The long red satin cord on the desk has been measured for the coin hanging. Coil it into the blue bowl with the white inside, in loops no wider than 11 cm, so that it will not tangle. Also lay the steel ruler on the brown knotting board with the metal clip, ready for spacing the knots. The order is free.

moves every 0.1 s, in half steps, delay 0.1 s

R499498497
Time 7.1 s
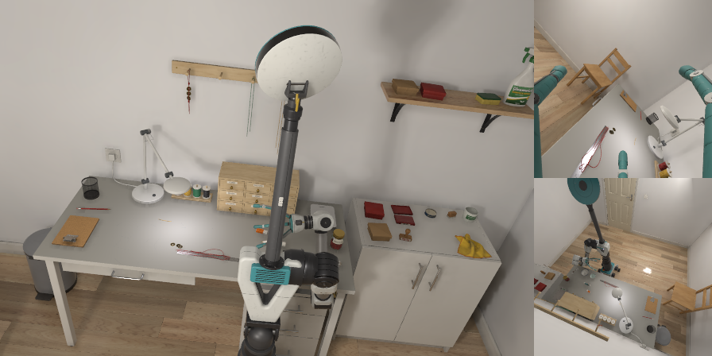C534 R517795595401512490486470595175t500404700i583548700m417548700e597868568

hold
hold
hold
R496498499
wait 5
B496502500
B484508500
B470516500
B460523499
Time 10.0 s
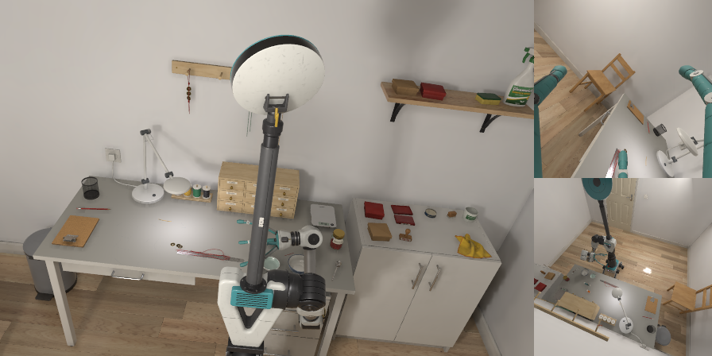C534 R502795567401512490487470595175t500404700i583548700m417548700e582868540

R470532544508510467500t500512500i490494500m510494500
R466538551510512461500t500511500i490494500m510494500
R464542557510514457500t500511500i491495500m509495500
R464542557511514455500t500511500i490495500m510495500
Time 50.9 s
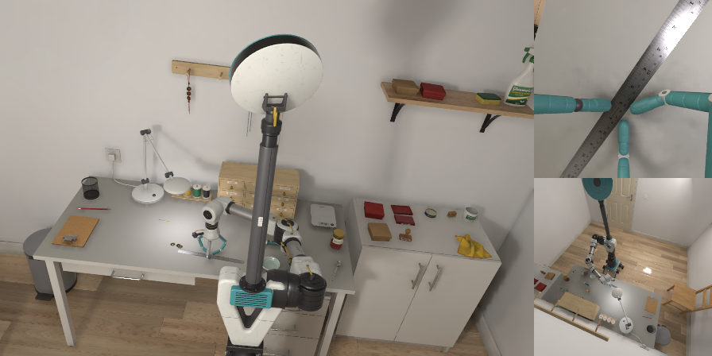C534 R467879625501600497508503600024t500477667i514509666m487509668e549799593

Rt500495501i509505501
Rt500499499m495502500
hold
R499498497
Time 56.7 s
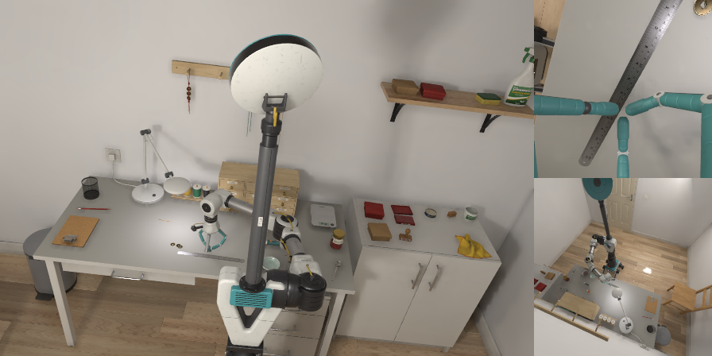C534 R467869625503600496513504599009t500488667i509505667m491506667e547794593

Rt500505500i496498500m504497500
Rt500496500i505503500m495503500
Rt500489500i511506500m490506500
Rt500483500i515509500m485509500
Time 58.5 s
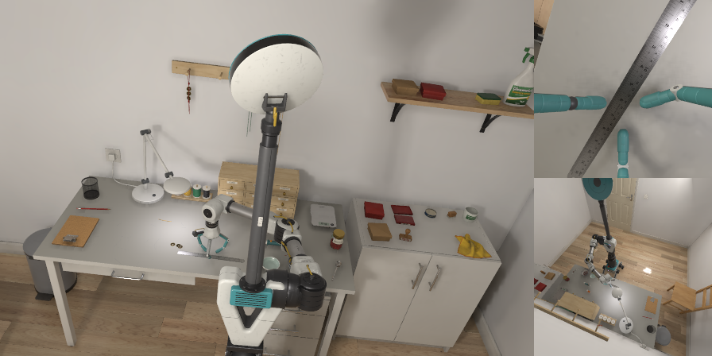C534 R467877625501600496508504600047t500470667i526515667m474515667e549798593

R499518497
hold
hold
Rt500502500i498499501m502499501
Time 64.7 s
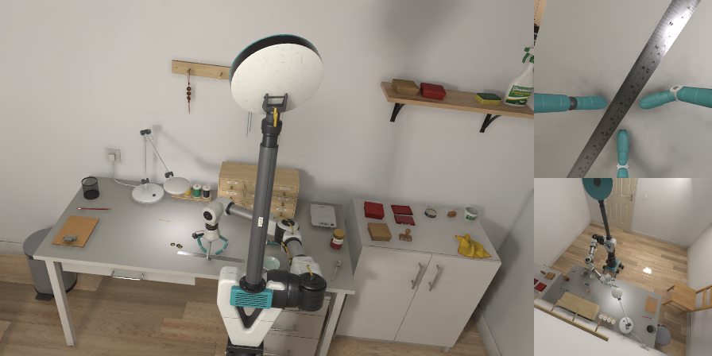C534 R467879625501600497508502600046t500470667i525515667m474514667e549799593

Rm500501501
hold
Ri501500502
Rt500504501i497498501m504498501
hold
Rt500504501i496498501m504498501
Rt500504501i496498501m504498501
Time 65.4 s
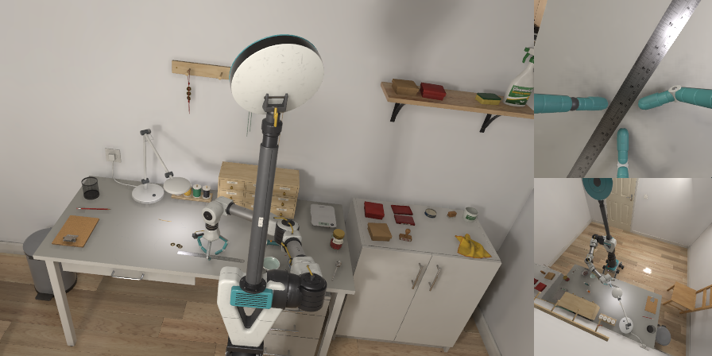C534 R467879625501600497508503600041t500473667i523514667m477513667e549799593

Rt500504501i496498501m504498501
Rt500504501i496497501m504498501
Rt500504501i496497501m504498501
Rt500504501i496497501m504498501
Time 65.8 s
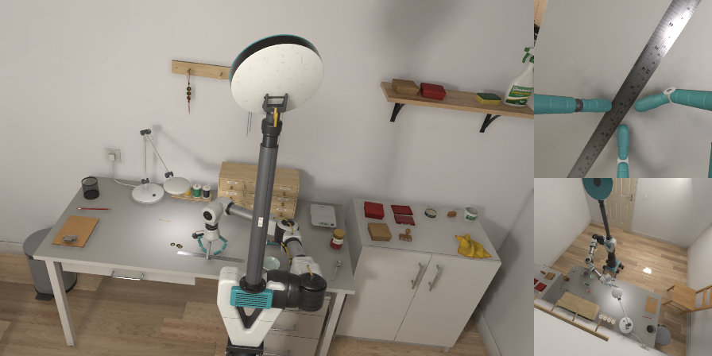C534 R467879625501600497508503600030t500478667i518511667m481511667e549799593

Rt500504501i496498501m504498501
Rt500499500i501500500m504497500
Rt500499500m504497500
Rm504496500
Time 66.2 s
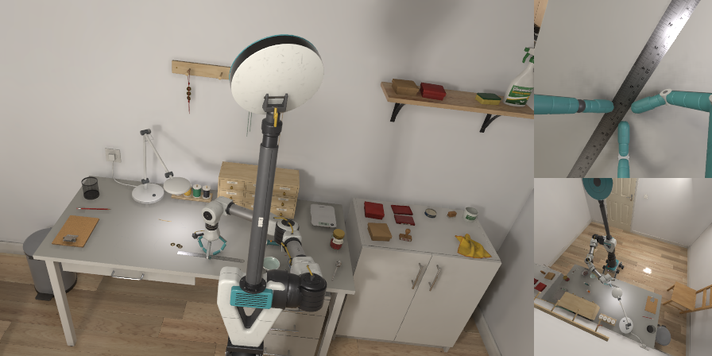C534 R467879625501600497508503600024t500480667i516509667m486509667e549799593

Rt500499501m504497500
Rt500500501i499500500m501499500
Rt500503499i496498499m502498499
hold
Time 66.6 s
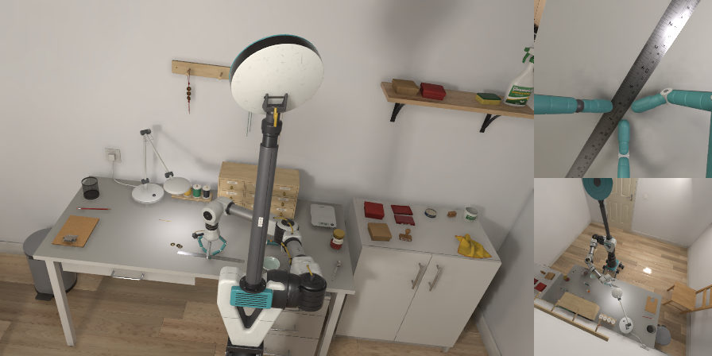C534 R467879625501600497508503600024t500479667i516509667m488508667e549799593

Rm502497499
Ri499498500
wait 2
R501498498t500502500i500498500m501497499
R501492498
R499484497i501499500m500497500
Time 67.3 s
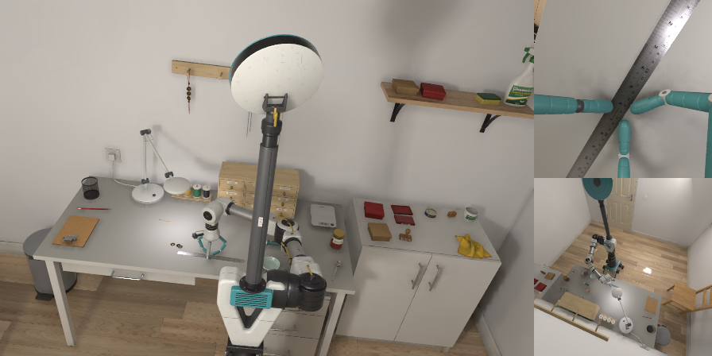C534 R467879625501600497508503600022t500479666i514509666m488509667e549799593

R499476497i500499500m501498500
R499468497
R499464497t500502499
R499458497m501498499
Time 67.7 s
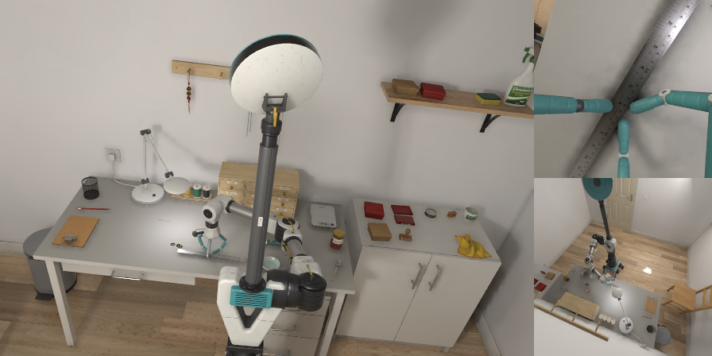C534 R467876625501600498508502600022t500479667i514508667m488508667e549798593

R498456499
R498468499
hold
R499494497
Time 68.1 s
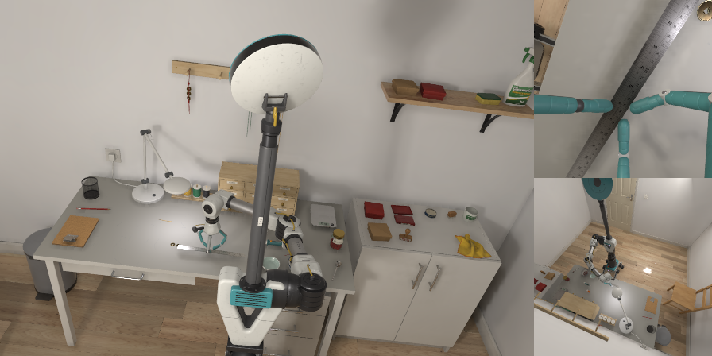C534 R467869625501600498508502600022t500479667i514508667m488508667e550794594

hold
hold
hold
R498486495509500505500
R495472492517500513500i501500500m500499499
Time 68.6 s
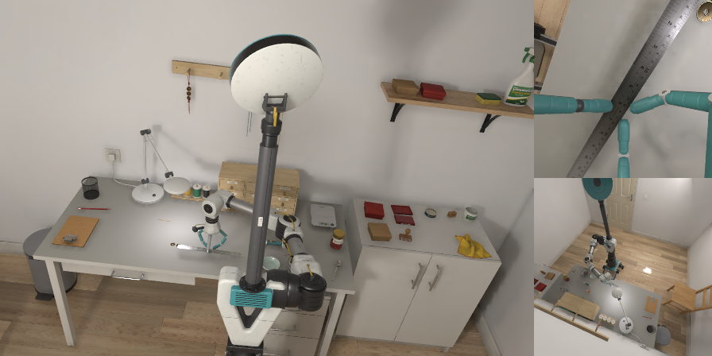C534 R467869625501600497508502600022t500479667i514508667m488508667e550794594

R494460487523500517500
R493456485526500521500
R492454482528500521500t500501500
R492454482526500521500
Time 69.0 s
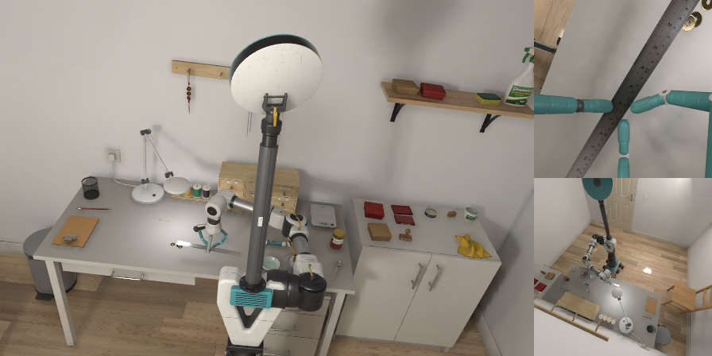C534 R466864624492599509508491599023t500479667i515509667m487508667e558791595

R493458485523500519500
R493466489520500516500
R495480492t500502499i499500500m501499500
hold
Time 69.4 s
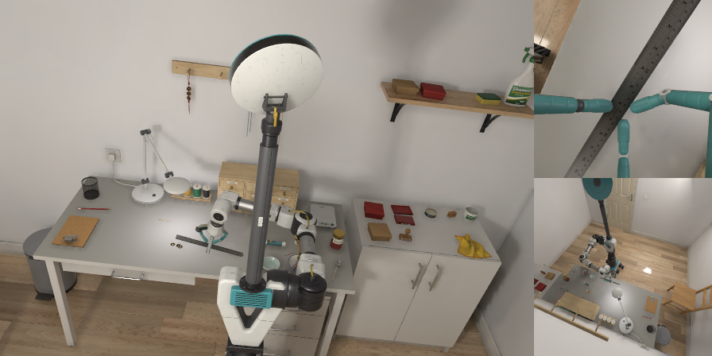C534 R464856623480595524510478597023t500479667i515508667m487508667e567788595

R497496497502500501500m501499500
R498498499t500501501i499499501m501499501
Rt500504501i497498501m503498501
Ri496498501m503498501
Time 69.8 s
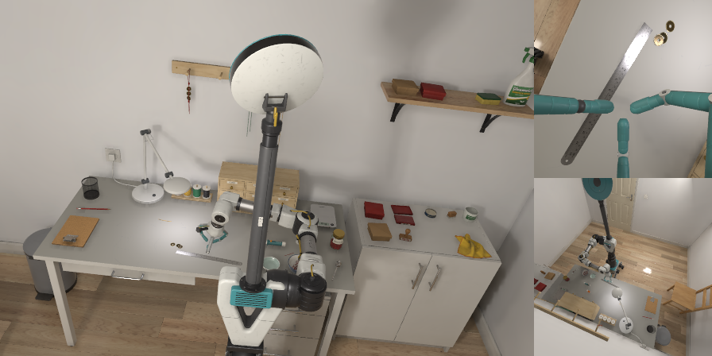C534 R464855622479594527511475596020t500481667i514508667m489507667e568788595

Rt500505500i496498500m504497500
Rt500505500i496498500m504497500
Rt500505500i496497500m504498500 B500504500
Rt500505500i496497500m504498500 B500500500
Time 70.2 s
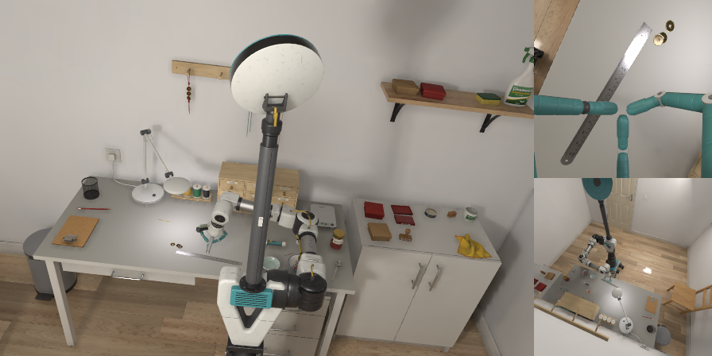C534 R464855622479594527511475596009t500487667i510506667m493504667e568788595

Rt500505500i496497500m504498500
Rt500505500i495498500
Rt500505500i495498500
Rt500502500i498500499m501500499
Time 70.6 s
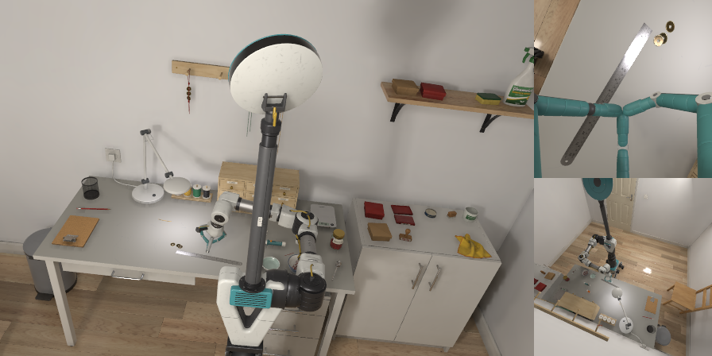C534 R464855622479594527511475596000t500492668i506503668m496502668e568788595

Rt500502498i496498497m504498497
Rt500502498
hold
hold
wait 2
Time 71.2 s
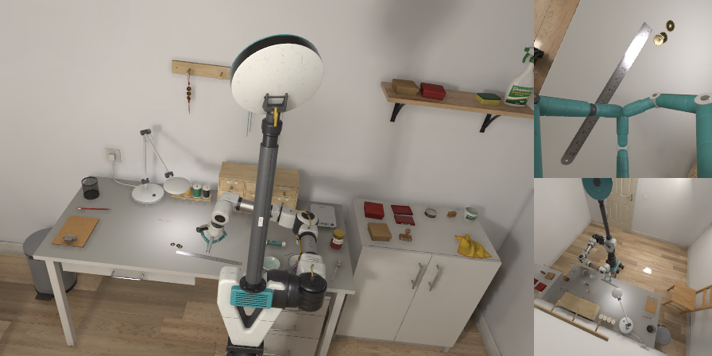C534 R464855622479594526511475596000t500493668i506503668m495502668e568788595

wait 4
R498514499491502495500t500501499i497499498m503499498
R499528502483504487500t500493500i505503499m495504499
R499542504477506483500t500483500i515509500m484510500
R496546505475506482500t500478500i520512500m479512500
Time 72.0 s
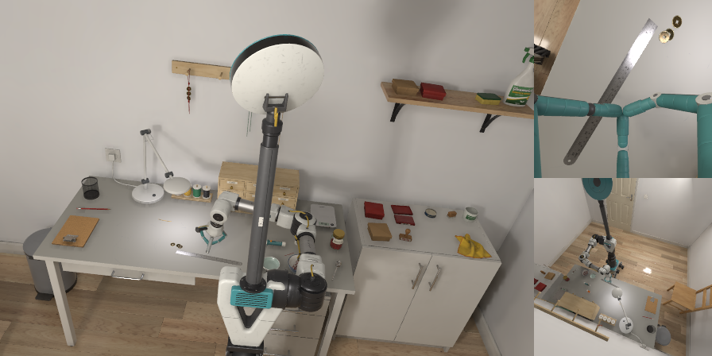C534 R464858622483596521511481597005t500490667i508504667m493504667e566789595

R498548506473506481500i515509500m484509500
R500548506475506480500
R499546504477506483500
R497538501480504484500
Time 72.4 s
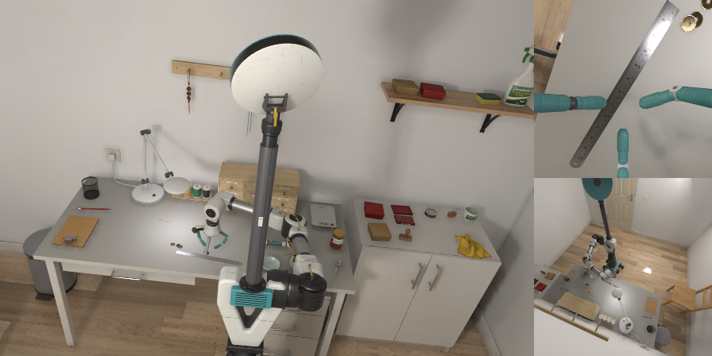C534 R465867623495600506514495599046t500470667i526515668m474515668e556792595

R498524499486504491500
hold
hold
hold
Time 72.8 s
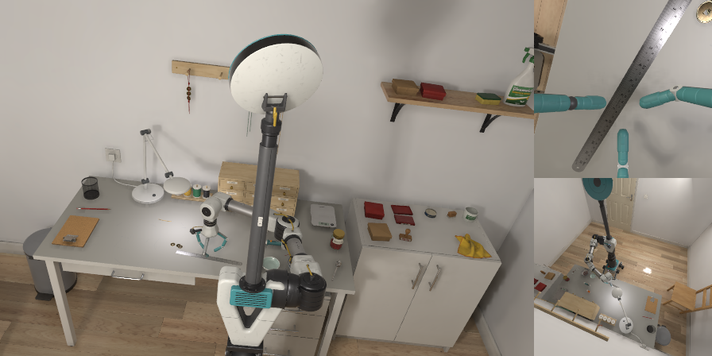C534 R465872623500600498516502599047t500470667i526515668m474515668e549795593

hold
R500516500
R500532500
R500540500
R498534499
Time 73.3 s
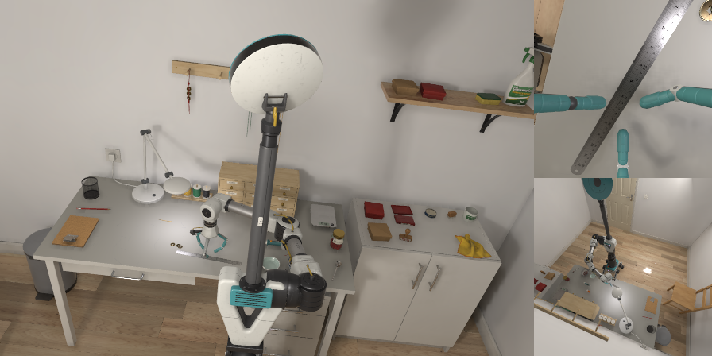C534 R465874623500600498516502599047t500470667i526515668m474515668e549796593

R498526499
R498522499
hold
R499510497
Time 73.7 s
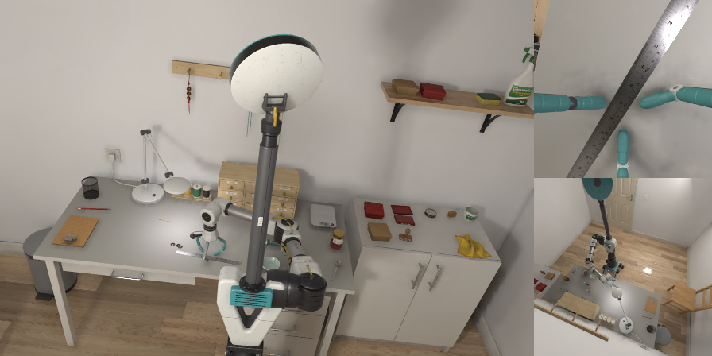C534 R465879623500600498516502599046t500470667i525515667m474515667e548799593

Rt500500501
Ri501500501
R499508497499500497500m500500501
Rt500499502i501500502
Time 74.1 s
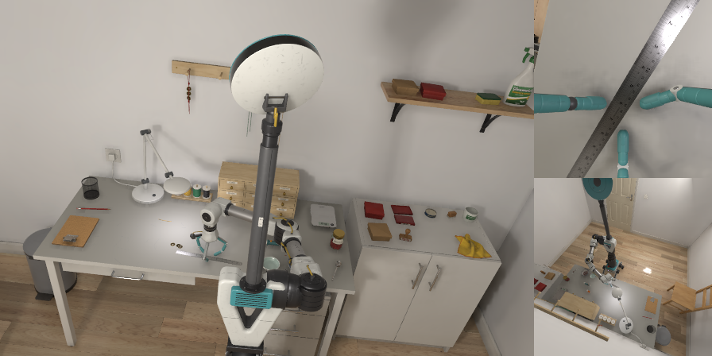C534 R465879623500600498515502599046t500471667i525515666m474515667e548799593

Rm500500502
hold
Rt500504501i497497501m504498501
hold
Rt500505501i496497501m504497501
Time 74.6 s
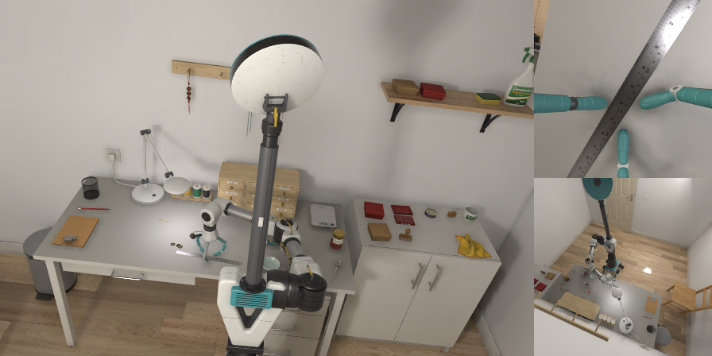C534 R465879622500600497515503599042t500473667i524514667m476514667e548799593

Rt500504501i496498501m504497501
Rt500504501i496498501m504497501
Rt500504501i496498501m504498501
Rt500504501i496498501m504498501
